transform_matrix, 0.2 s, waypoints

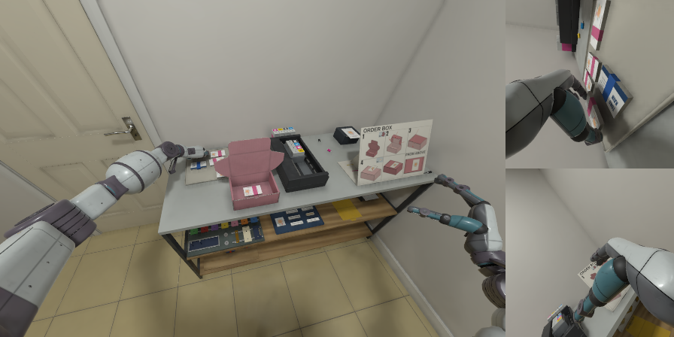R 461 -548 273, 84 53 -12, 53 -76 37, 119, tips 21 -14 152, 30 130 154, 6 130 154. L 945 332 38, 74 18 -64, -24 97 0, 57, tips 22 -5 153, 21 -110 155, 9 -54 81. Base. Head 0 45. Camera 149 0 699, 71 0 -70, 0 -100 0
right matrix: -0.100 0.535 0.839 0.461 0.375 -0.761 0.529 -0.548 0.922 0.367 -0.124 0.273; gripper: 0.119; thumb: 0.021 -0.014 0.152; index: 0.030 0.130 0.154; middle: 0.006 0.130 0.154
left matrix: -0.625 -0.238 0.744 0.945 -0.156 0.971 0.180 0.332 -0.765 -0.004 -0.644 0.038; gripper: 0.057; thumb: 0.022 -0.005 0.153; index: 0.021 -0.110 0.155; middle: 0.009 -0.054 0.081
base: 0.000 0.000 0.000
head: -0.002 0.781

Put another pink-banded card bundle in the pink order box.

right matrix: -0.099 0.535 0.839 0.460 0.375 -0.761 0.529 -0.548 0.922 0.367 -0.125 0.273
left matrix: -0.631 -0.239 0.738 0.924 -0.156 0.971 0.180 0.327 -0.760 -0.002 -0.650 0.062; gripper: 0.042; thumb: 0.022 -0.015 0.153; index: 0.022 -0.100 0.155; middle: 0.009 -0.055 0.079
